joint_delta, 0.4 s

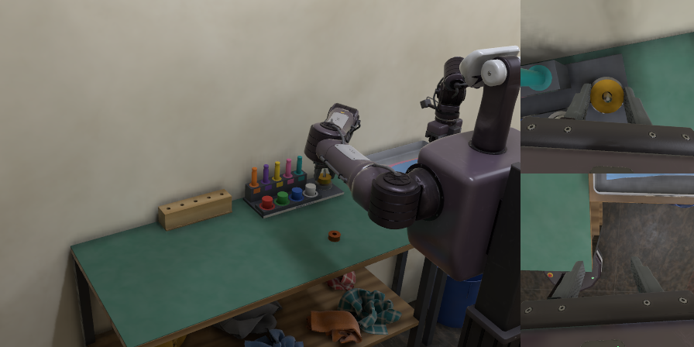R joints 137 53 -130 112 -80 25 132, 446 -279 182, 0 1 -100, 17 -99 -1, 64. L joints 89 -1 -103 48 -60 -8 127, 686 -34 51, 42 -9 -90, -22 -97 0, 44. Torso joints 664. Base. Camera -765 1017 1038, 76 -43 -49, -47 -88 4

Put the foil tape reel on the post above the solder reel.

R499499500498500500499500 L491495497490508499495495 B500500500
